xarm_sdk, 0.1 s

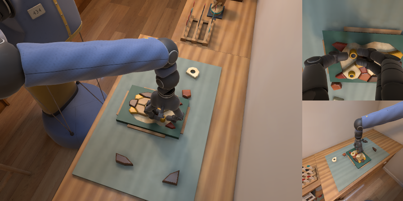R 799 -128 47, -1 0 -100, -99 -17 1, 19, tips 0 -22 159, 15 19 160, -15 20 160. Base. Camera 980 -578 893, -26 49 -83, 88 47 0
arm.set_servo_cartesian([799.3, -127.6, 46.6, 179.7, -0.1, -80.1])
arm.set_gripper_position(108)
arm.move_thumb(0.0, -22.0, 158.8)
arm.move_index(15.2, 19.5, 160.3)
arm.move_middle(-15.2, 20.0, 160.1)
base.move(0.0, 0.0, 0.0)

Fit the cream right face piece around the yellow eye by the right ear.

arm.set_servo_cartesian([799.2, -127.5, 46.7, 179.7, -0.1, -80.1])
arm.set_gripper_position(258)
arm.move_thumb(0.0, -36.1, 160.7)
arm.move_index(15.2, 34.6, 160.3)
arm.move_middle(-15.2, 34.1, 160.1)
